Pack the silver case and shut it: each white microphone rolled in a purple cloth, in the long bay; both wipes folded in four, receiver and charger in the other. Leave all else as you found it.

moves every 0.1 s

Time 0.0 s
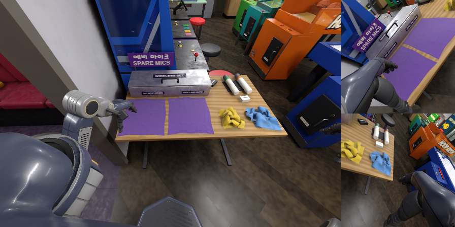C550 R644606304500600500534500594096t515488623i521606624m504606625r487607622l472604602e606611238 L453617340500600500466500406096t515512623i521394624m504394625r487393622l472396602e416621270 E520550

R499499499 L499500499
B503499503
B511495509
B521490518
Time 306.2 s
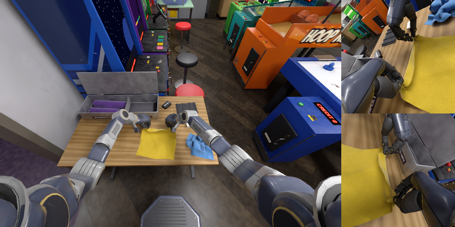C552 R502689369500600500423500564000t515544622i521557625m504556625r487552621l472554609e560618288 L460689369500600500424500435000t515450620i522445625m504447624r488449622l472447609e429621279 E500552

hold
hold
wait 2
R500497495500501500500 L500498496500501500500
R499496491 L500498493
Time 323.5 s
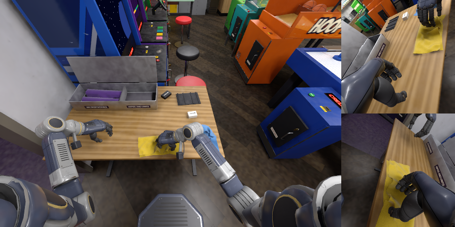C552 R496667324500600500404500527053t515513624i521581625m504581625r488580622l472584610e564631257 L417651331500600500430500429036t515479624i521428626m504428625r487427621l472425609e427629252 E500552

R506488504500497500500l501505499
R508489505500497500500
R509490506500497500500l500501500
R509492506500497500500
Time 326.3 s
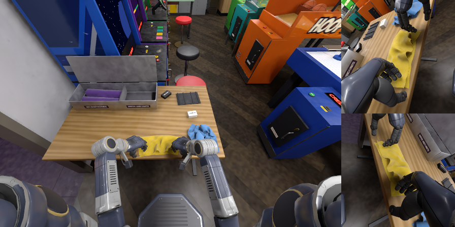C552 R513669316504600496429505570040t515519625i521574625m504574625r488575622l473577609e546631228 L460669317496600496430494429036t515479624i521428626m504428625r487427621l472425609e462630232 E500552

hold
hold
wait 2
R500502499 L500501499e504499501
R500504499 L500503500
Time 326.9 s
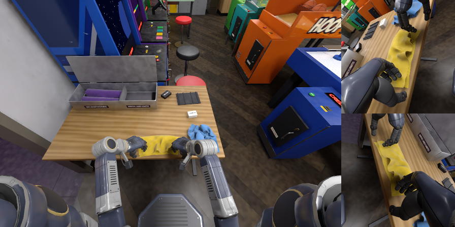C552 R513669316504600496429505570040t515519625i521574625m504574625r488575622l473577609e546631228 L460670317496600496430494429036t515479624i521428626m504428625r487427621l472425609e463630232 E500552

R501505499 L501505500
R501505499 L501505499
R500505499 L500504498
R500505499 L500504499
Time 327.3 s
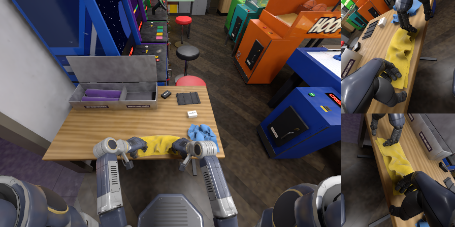C552 R513672316504600496429505570040t515519625i521574625m504574625r488575622l473577609e546630227 L460672317496600496430494429036t515479624i521428626m504428625r487427621l472425609e464630231 E500552

R500503499
hold
Rm500500501
Li500499500
hold
R500501500 L499501500
Ri500501501 L497501501
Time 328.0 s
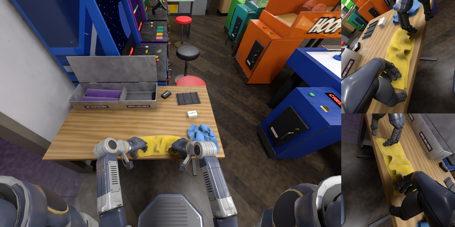C552 R513672316503600497429505570039t515519625i521574625m504574625r488575622l473577609e546630227 L460672318496600496430495429036t515479624i521428625m504428625r487427621l472425609e464630232 E500552

R501501500 L495501502
R501501501 L493501503
R502501502m499501500 L493501503
R502502502i499502500 L493501503
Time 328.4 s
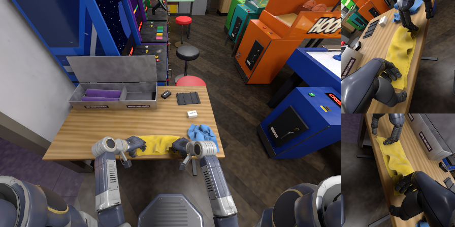C551 R513672317503600497429505570039t515519625i521573626m504574625r488575622l473577609e546631228 L458672319496600496430495429036t515479624i521428625m504428625r487427621l472425609e462631233 E500552

Rm500501500 L493501503
R501501501 L492501503
R501501502i500502500 L493501503
R501501502 L493501504
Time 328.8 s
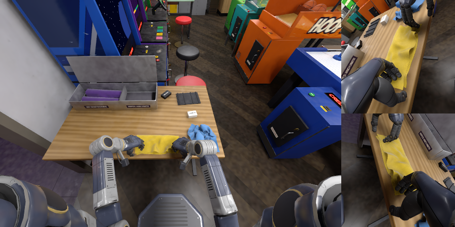C552 R514672318503600497429505570040t515519625i520574626m504574625r488575622l473577609e547631229 L455672321496600496430495429036t515479624i521428625m504427625r487427621l472425609e459631235 E500552

R502501501 L493501504i499499500
R502501501 L493501503m501500500
R502501501 L492501503
R502501501 L492501503i500499500
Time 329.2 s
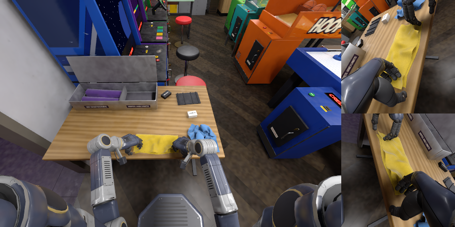C552 R514672318503600497429505570041t515519625i521575625m504575625r488575622l473577609e547631230 L452672322496600496430495429037t515479624i521427625m505427625r487427621l472425609e456632237 E500552

R501501501i501501500 L493501503
R501501501 L494501503m499500500
R501501501 L495501502
L496501501
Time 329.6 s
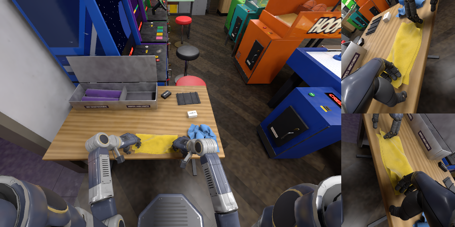C552 R514672319503600497429505570040t515519625i521574625m504575625r488575622l473577609e548631230 L450672324496600496430495429037t515479624i521427625m504427625r487427621l472425609e454632238 E500552

hold
Li500501500
Lm500501500
hold
Ri499501500
R501497500 L499499499
R501492499m499499501 L499496499i500502500
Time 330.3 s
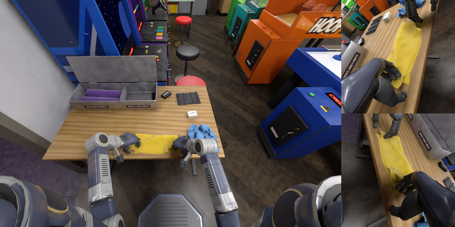C552 R514672319504600496429505570041t515519625i521575625m504575625r488575622l473577609e548631231 L450672324496600496430495429037t515479624i521427625m504428625r487427621l472425609e454632238 E500552

R501487499m499499500 L500493499
R500485499i500499500 L500491499i500500501m500499500
R499489499501497501500m501500499 L500493499i500499500
R498494500502495503500 L501496499
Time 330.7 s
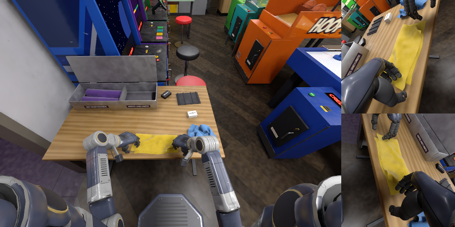C552 R514667319503600497427504569040t515519625i521574625m503574625r488575622l473577609e549632232 L449669324496600496430494429036t515479624i521428626m504428625r487427621l472425609e453632238 E500552

R494497501502493504500 L502498496
R490499502502491505500 L502499493
R485499503503490505500 L502500491
R483499504503491505500 L502500490
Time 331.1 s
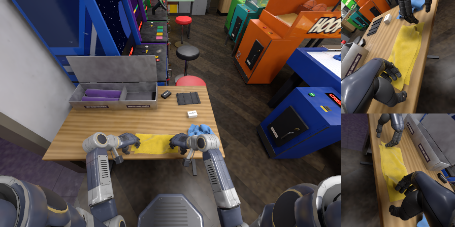C552 R510666320497600501419497559040t515519625i521574625m504574625r488575622l473577609e551632234 L450669321496600496430495429037t515479624i521428625m504427625r487427621l472425609e456632237 E500552

R481499504503491505500 L503500489
R480500505503491505500 L503500488
R480500505503491505500 L503500488
R482499505504491506500 L502500490
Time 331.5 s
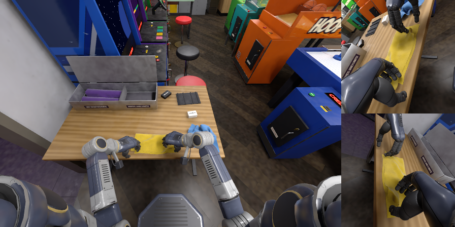C552 R501666323489599504412489547040t515519625i521574625m504574625r488575622l473577609e556633241 L451669317496600496430495429037t515479624i521428625m504427625r487427621l472425609e462631234 E500552

R485499504504490506500 L502500493
R489500503503491505500 L501501495
R493502502502493504500 L501503497
R496504501502496502500 L500504499
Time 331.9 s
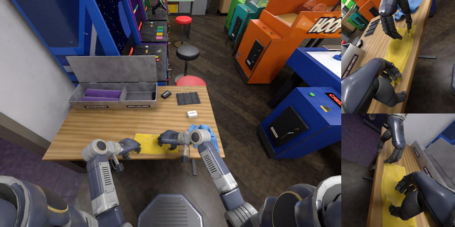C552 R495666325481598506408481534040t515519625i521574625m504574625r488575622l473577609e559633246 L452670315496600496430494429037t515479624i521428625m504427625r487427621l472425609e464630232 E500552

R498509500501498501500 L500506499
R499512499 L500507499
R500510500 L501506499
R500508499 L501503499
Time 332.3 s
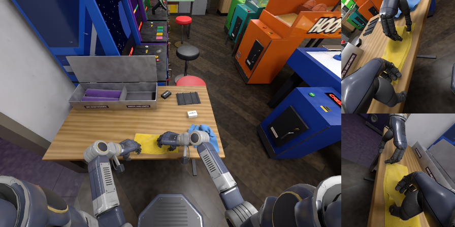C552 R495670325481598506408480533040t515519625i521574625m504574625r488575622l473577609e560633246 L452672315496600496430494429037t515479624i521428625m504427625r487427621l472425609e464630232 E500552

L500502499
hold
hold
Lm500500501
Rt500499500 L500502499
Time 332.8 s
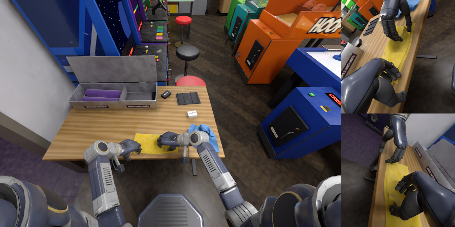C552 R494671325481598507408480533039t515520624i521574625m504574625r488575622l473577609e559633247 L452673315496600497430495429036t515479624i521428625m504428625r487427621l472425609e464630232 E500552

Lm500499501
Li500500501
Rt500498500
hold
Li500499500
R502501499 Lm500498501
R503501499
R505501499
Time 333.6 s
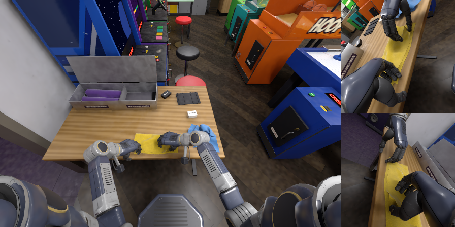C552 R495671325481598507408480532039t515520624i521574625m504574625r488575622l473577609e559633246 L452673315496600497430495429036t515479624i521428625m504428625r487427621l472425609e464630232 E500552

R507501499t500497501 Li500499500
R508501498
R508501498
R508501499t500494501
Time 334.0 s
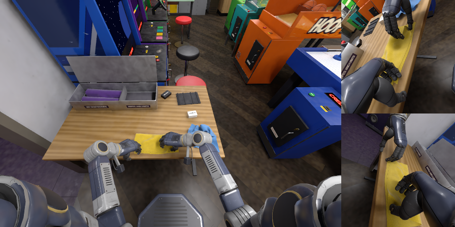C552 R498671325480598507408479533037t516522624i521574625m504574625r488575622l473577609e558633244 L452673315496600497430495429036t515479624i521428625m504428625r487427621l472425609e465630232 E500552

R508501499 Li500499500m500497501
R508501499
R508501499t499493500
R508502498
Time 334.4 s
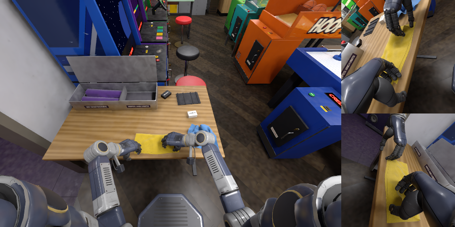C552 R501671325480598507408479533038t516521624i521574625m504574625r488575622l473577609e557633243 L452673315496600497430495429036t515479624i521428625m504428625r487427621l472425609e465630232 E500552

R507502498t498493500 Li500499501
R506501499 Lm499498502
Rt498493501
Rt499493501 Li500498500
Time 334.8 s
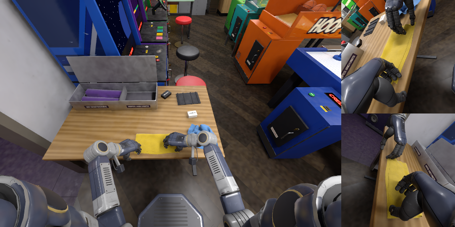C551 R503671325480598507408479533040t515519624i521574625m504574625r488575622l473577609e557633242 L452672315496600497430495429036t515479624i521428626m504428626r487427621l472425609e465630232 E500552

R502502500
hold
hold
R502497499t498483500i500509500m500509500r500509500l500509500 L499499499
R502493499t498472498i500517500m500517500r500517500l500516498 L499494499m500497501
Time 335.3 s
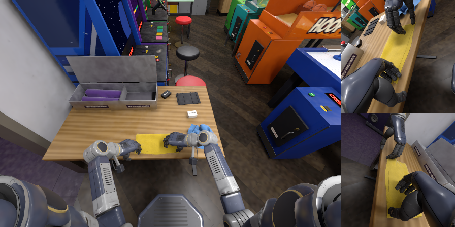C552 R503671325481598507408480533046t515515625i521576625m504576625r488577622l472579610e557633242 L452672315496600497430495429037t515479624i521426626m504427626r487427621l472425609e465630232 E500552

R501489500t499465495i500524500m500524500r500520500l500521495 L500489500i500501500
R499488500500499500500t501479497i501523499m500522500r500520500l500518493 L500485499m501501499
R496492500500496498500t501494499m500515500 L499485499
R493496502500494496500i500506499r500508499 L499487500501501500500m500502499
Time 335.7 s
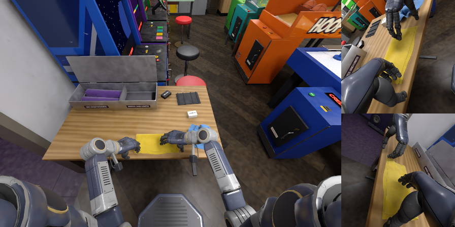C552 R502666325482598506406482529096t515485622i521605624m504605625r487603622l473601604e558633244 L451666315496600496430495429037t515479624i521427626m504427626r487427621l472425609e463631233 E500552

R489498504499493496500t501504502m500503500r500505499l499503498e520497527 L498488502501502499500
R486499506499493496500 L496489503500502499500
R484500507499493496500r500502500 L493490505500502499500
R480499507499492496500 L492490505501502499500
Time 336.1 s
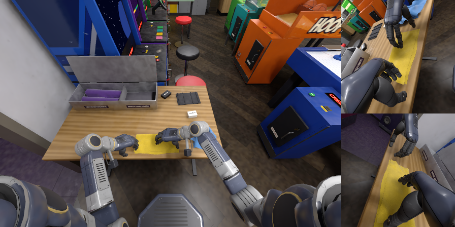C552 R496666328489599502402488519096t515488623i521605625m504606625r487607621l473601604e566631258 L449661317497600497428496431037t515479624i521427626m504427625r487427621l472425609e458632235 E500552

R479499508500493496500 L489491507
R479499508500493496500 L488492508501501499500
R480499507500493496500 L487492509501502499500
R482499507500493496500 L485493511
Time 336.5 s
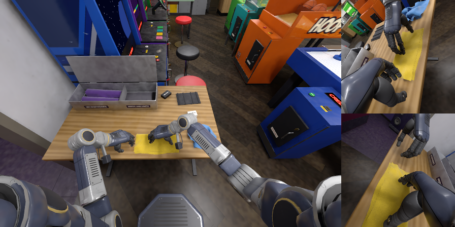C552 R487666331495600501400495508096t516488623i521605625m504606625r487607621l473601604e567626274 L444658321498600499426498433037t515479624i521427626m504427625r487427621l472425609e451633240 E500552

R485499505499493497500 L484494512501501499500
R487500503499494497500 L484495513501502499500
R491504501 L484496512
R494508499 L486497511501501500500e478497510
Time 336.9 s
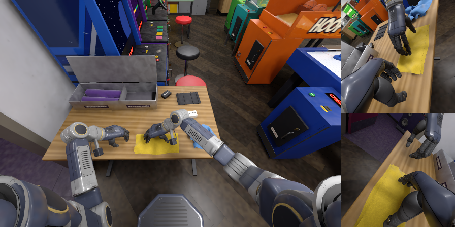C552 R482667333499600499400499501096t516488623i521605625m504606625r487607621l473601604e564621282 L437656326499600499425499434037t515479624i521427626m504427625r487427621l472425609e442632245 E500552

R497509499 L489498508501501499500
R499507499 L492499505
hold
L500500500
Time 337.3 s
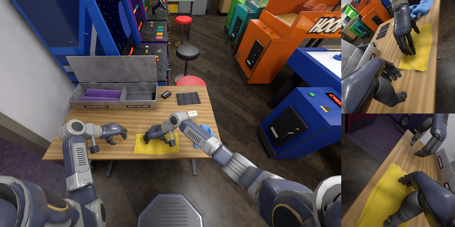C552 R482670333499600499400499501096t516488623i521605625m504606625r487607621l473601604e563622282 L434656329500600500424500435037t515479624i521427626m504427625r487427621l472425609e437632248 E500552

hold
hold
L500499499
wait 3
R500503499
R500506499
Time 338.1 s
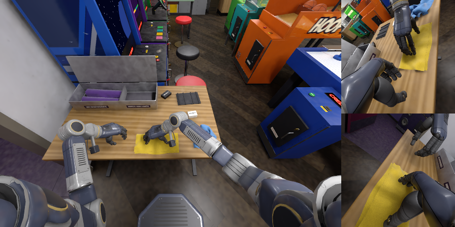C552 R481671333499600499400499501096t516488623i521605625m504606625r487607621l473601604e563622282 L434656329500600500424500435037t515479624i521427626m504427625r487427621l472425609e436632248 E500552

R501507499
R501506499
R501504499
hold
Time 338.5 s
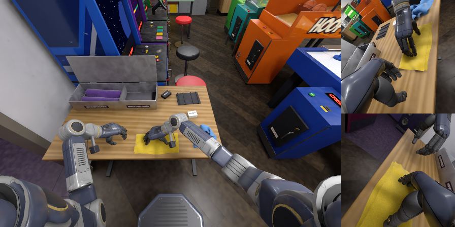C552 R481673333499600500400499501096t516488623i521605625m504606625r487607621l473601604e563622282 L434656329500600500424500435037t515479624i521427626m504427625r487427621l472425609e436632248 E500552

hold
Rt499500500
hold
Rm499500500
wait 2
R501501499500502499500
R501501500500504499500
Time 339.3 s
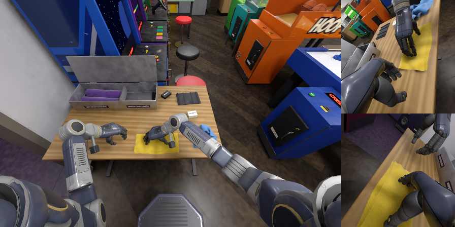C552 R481673333499600500400499503096t515488623i521605625m504607625r487607621l473601604e563622282 L434656329500600500424500435037t515479624i521427626m504427625r487427621l472425609e436632248 E500552

R501501500500507500500
R501501499500510500500m500499501
R502501499500511499500t501500500
R502501499500510499500
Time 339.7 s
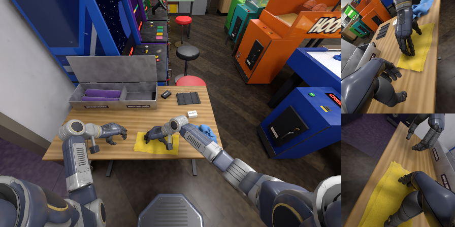C552 R482673333499600500401499517096t514488623i521605625m504608625r487607621l473601604e563624278 L434656329500600500424500435037t515479624i521427626m504427625r487427621l472425609e436632248 E500552

R502501499500510500500
R502501500500511500500m499497501
R502501500500511499500
R501501499500511499500
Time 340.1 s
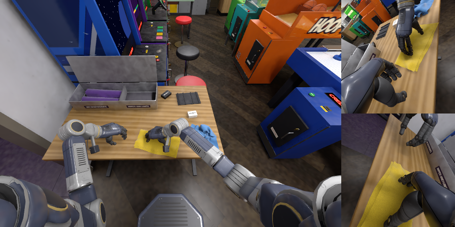C552 R482673333499600500405499532096t515488623i521605625m504607626r487607621l473601604e563626274 L434656329500600500424500435037t515479624i521427626m504427625r487427621l472425609e436632248 E500552

R501501499500511499500
R502501500499510499500m499498500
R502501499499509500500
R502501499500508500500m499498500
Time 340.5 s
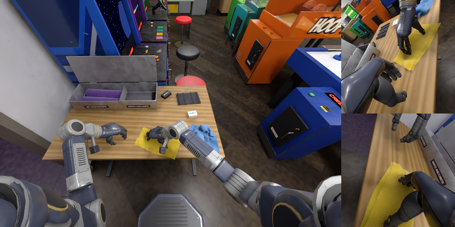C552 R482673333498600500411498545096t515488623i521605625m504606625r487607621l472601604e562628270 L434656329500600500424500435037t515479624i521427626m504427625r487427621l472425609e436632248 E500552

R501501499500506499500
R501501499500504499500m500498500
hold
hold
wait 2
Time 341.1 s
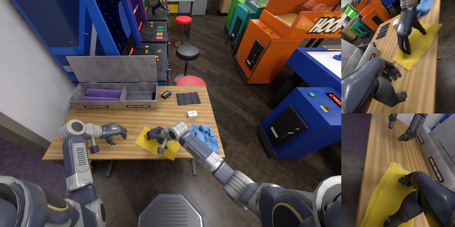C552 R482673333499600501413499549096t515488623i521605625m504606625r487607621l472601604e562628269 L434656329500600500424500435037t515479624i521427626m504427625r487427621l472425609e436632248 E500552

Rm500499501
hold
hold
hold
Rm499499500
hold
Rm499500500
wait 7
Rm500500501
hold
hold
hold
hold
hold
hold
Rm500500499
hold
hold
hold
hold
hold
Rm499500501
hold
hold
hold
hold
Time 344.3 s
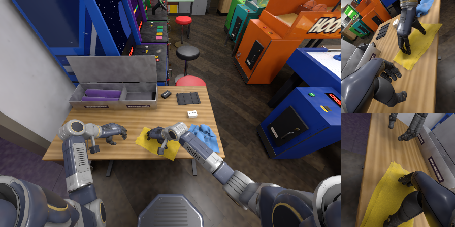C552 R482673333499600501413499549096t515488623i521605625m504607625r487607621l472603603e562628269 L434656329500600500424500435037t515479624i521427626m504427625r487427621l472425609e436632248 E500552

hold
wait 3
R501501500499503499500m500499500
R501501500499505499500
R502501499500508500500
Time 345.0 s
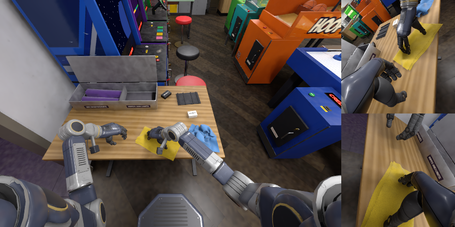C552 R482673334499600500415499553096t515488623i521605625m504607625r487607621l472603603e562628268 L434656329500600500424500435037t515479624i521427626m504427625r487427621l472425609e436632248 E500552

R502501499500510500500
R502501500499511499500m500499501
R502501500499510499500
R502501499500510500500
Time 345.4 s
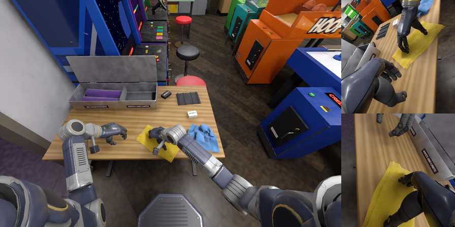C552 R483673334499600500424499565096t515488623i521605625m505608625r487607621l472603603e561629266 L434656329500600500424500435037t515479624i521427626m504427625r487427621l472425609e436632248 E500552

R502501499500511500500m499498501
R502501499500511499500
R502501499499511499500m499497500
R502501499499511500500
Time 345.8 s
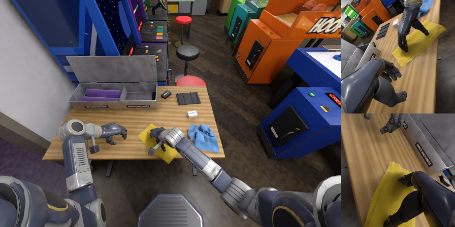C552 R483673334499600501436499577096t515488623i521605625m504607625r487607621l472603603e559630263 L434656329500600500424500435037t515479624i521427626m504427625r487427621l472425609e436632248 E500552

R503501500500511500500
R502501500500511499500
R502501499499511499500
R502501499499511500500
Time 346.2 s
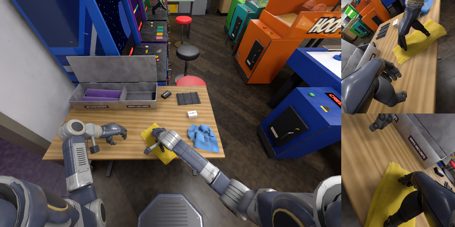C552 R484673334499600501449499586096t515488623i521605625m504606625r487607621l472603603e558631262 L434656329500600500424500435037t515479624i521427626m504427625r487427621l472425609e436632248 E500552

R502501499500511500500m499499501
R502501499500510499500
R502501500499510499500
R502501500499511500500
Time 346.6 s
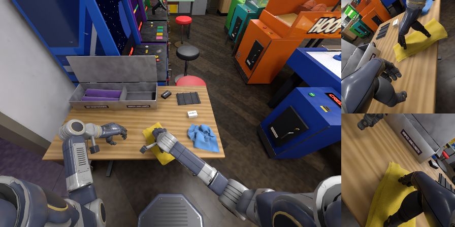C552 R484673335500600501462499593096t515488623i521605625m504606626r487607621l472603603e557631262 L434656329500600500424500435037t515479624i521427626m504427625r487427621l472425609e436632248 E500552

R503501499499511500500
R503501499499511500500
R503502499499511500500
R502502499500511499500
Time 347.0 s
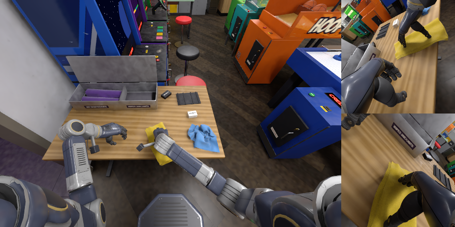C552 R485673335499600501477499597096t515488623i521605625m504607626r487607621l472603603e556631263 L434656329500600500424500435037t515479624i521427626m504427625r487427621l472425609e437632248 E500552

R502501499499511499500m499498500e498498509
R502501500499510500500
R502501500499509500500
R502501499499507500500
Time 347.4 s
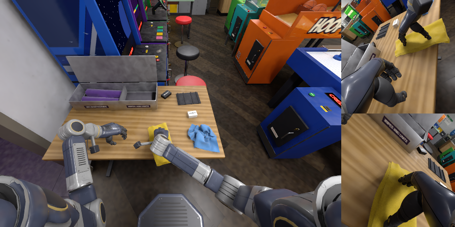C552 R485673335500600501491499600096t515488623i521605625m504606625r487607621l472603603e555630265 L434656329500600500424500435037t515479624i521427626m504427625r487427621l472425609e436632248 E500552

R502501499499504500500
Rm500499500
R501501499500501500500
hold
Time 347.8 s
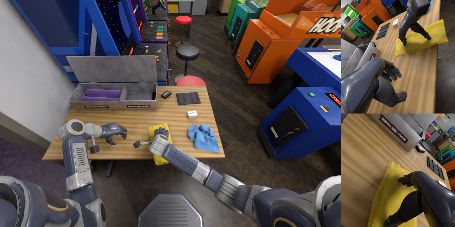C552 R485673335500600501494499600096t515488623i521605625m504606625r487607621l472603603e554630266 L434656329500600500424500435037t515479624i521427626m504427625r487427621l472425609e436632248 E500552

hold
hold
Rm500500501
hold
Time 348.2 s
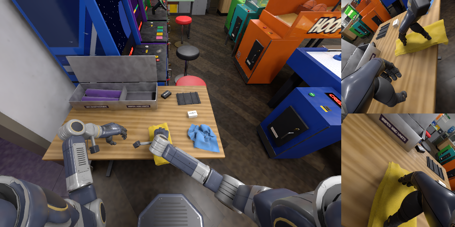C552 R485673335500600501494499600096t515488623i521605625m504606625r487607621l472603603e554630266 L434656329500600500424500435037t515479624i521427626m504427625r487427621l472425609e436632248 E500552

hold
hold
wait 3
Rt501501500
hold
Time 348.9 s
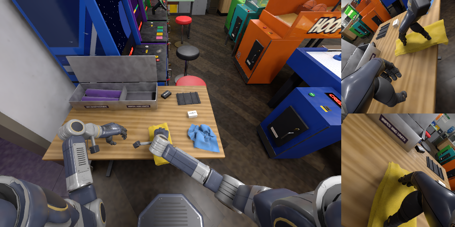C552 R485673335500600502494498600096t515488623i521605625m504606626r487607621l472603603e554630266 L434656329500600500424500435037t515479624i521427626m504427625r487427621l472425609e436632248 E500552

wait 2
Rm500501500
hold
Rt501501500
Rt501502500
Rt500504501
Rm499500500
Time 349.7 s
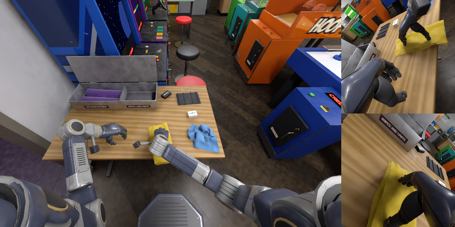C552 R485673335500600502494498600096t516490623i521605625m504607625r487607621l472603603e554630266 L434656329500600500424500435037t515479624i521427626m504427625r487427621l472425609e436632248 E500552

R501501499499500500500
Rt500502500
hold
Rt500501500
hold
R501501498
R501501496
